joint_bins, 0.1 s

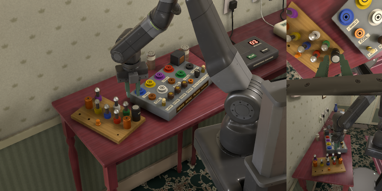R joints -50 37 100 0 43 55, 384 285 924, 0 -1 -100, -8 -100 1, 24. Torso joints 494. Camera -954 607 2025, 75 -20 -63, -28 -96 -3

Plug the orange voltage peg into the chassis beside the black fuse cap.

122 134 118 129 132 133 57 128
